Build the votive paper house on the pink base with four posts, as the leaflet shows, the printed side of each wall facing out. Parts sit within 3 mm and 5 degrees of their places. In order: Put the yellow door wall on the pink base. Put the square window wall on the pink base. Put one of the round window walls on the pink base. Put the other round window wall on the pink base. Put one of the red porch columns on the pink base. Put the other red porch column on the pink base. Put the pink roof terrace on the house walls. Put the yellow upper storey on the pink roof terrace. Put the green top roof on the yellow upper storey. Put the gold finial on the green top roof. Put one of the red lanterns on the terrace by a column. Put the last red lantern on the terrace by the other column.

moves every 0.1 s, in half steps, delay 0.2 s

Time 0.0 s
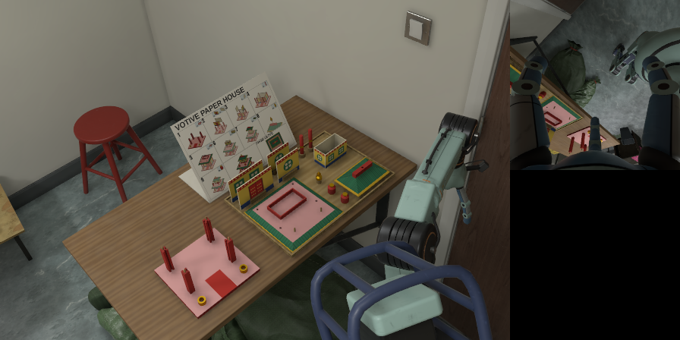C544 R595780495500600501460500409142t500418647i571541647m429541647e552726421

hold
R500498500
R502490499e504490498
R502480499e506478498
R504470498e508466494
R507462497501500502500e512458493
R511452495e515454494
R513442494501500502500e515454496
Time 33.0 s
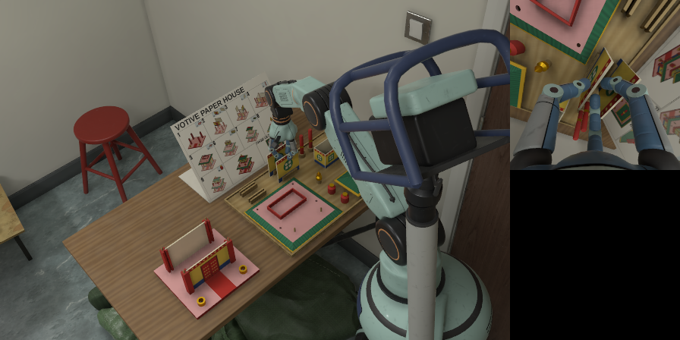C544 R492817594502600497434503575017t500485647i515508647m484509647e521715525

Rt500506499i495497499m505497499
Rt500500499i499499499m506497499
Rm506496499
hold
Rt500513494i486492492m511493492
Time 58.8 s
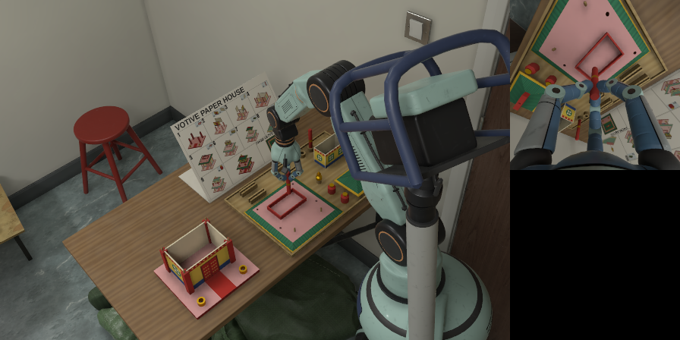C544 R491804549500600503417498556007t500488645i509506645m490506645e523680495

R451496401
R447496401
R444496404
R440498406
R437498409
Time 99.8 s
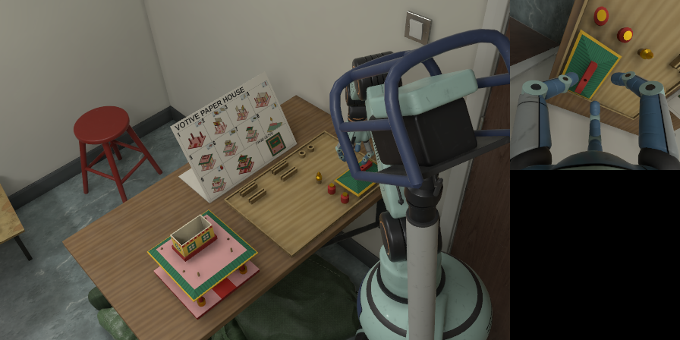C544 R553813582499600499434500575056t500464646i531518647m469518647e551692520

R503520501
R500506500
hold
hold
R500510500t500505500i496497500m504497500
R499520498501500497500
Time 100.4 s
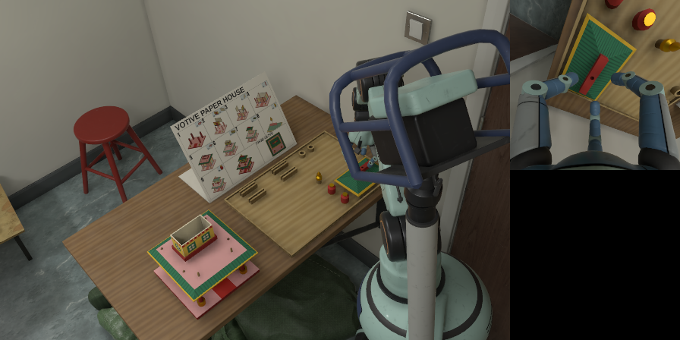C544 R555818584499600500434500575056t500464646i531518647m469518647e552695522

R500530500t500505500i496497500m504498500
R500536500t500504500i496498500m505498500
R500532500t500504500i496498500m505498500
R500524500t500504500i496498500m504498500
Rt500504500i496498500m504497500
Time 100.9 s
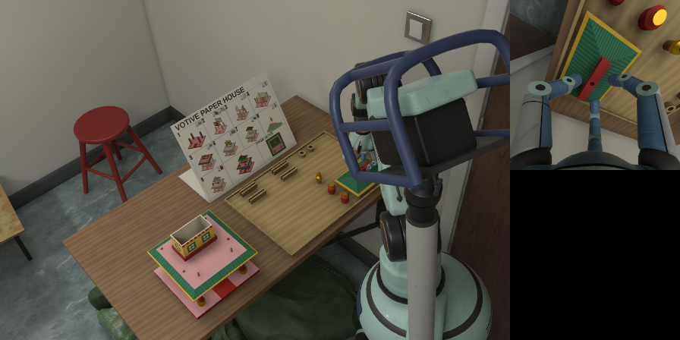C544 R556825584501600500434500575043t500470646i525515647m475515647e552699526

R500504500t500504500i496498500m504497500
Rt500504500i496497500m504497500
Rt500504500i496497500m505498500
Rt500504500i496497500m505498500
Rt500504500i495498500m505498500
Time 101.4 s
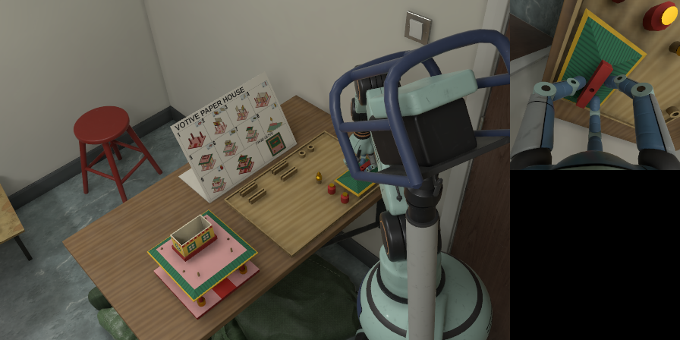C544 R555828584501600500434500575030t500477646i520511647m481511647e552700526

Rt500504500i495498500m505497500
Rt500499500i495497500m505497500
Ri495496500m500499500
Ri494496499
R499498498t500506498i494496496m507495496
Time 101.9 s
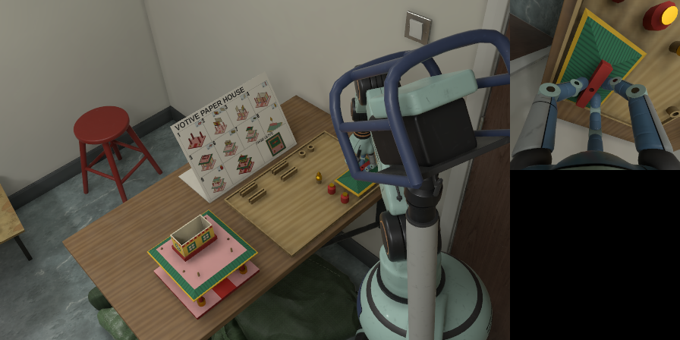C544 R555828584501600500434500575020t500479647i514509647m486509648e552700526

R499484498t500518492i482489487m521487487
R497468497t500527486i473483478m530482477
R477450486t500529482i474481476m528482476
R453438472t500528484i475482477m526482476
R434438458
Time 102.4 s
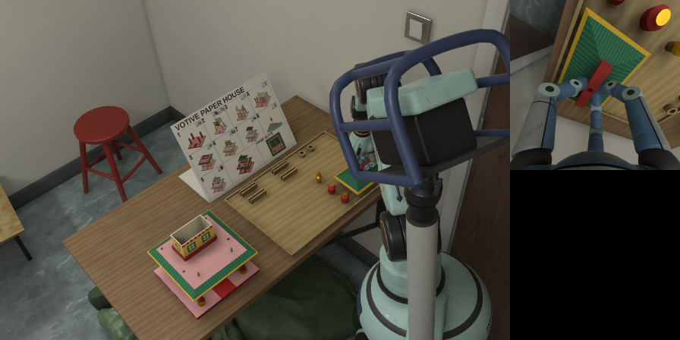C544 R553821582500600500434500575008t500481646i505506643m495507644e551696523

R422444451
R417450448i475482477
R417456448
R414460447
R412460446
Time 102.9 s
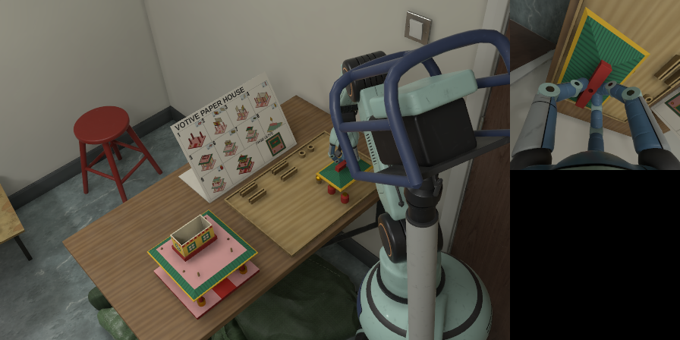C544 R535808571501600501434500575008t500481646i505507643m495507644e541683508

R414462446
R414462447
R414462446
R412464446
R412466446
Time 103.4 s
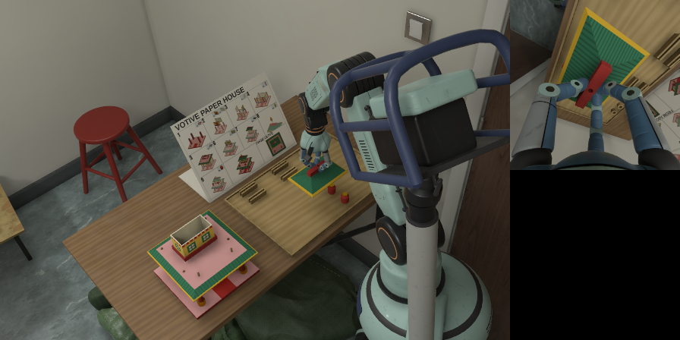C544 R511797556501600501434500575008t500481646i505507643m495507644e533676495

R412468446
R412470446
R411472445
R408472443
R411474445
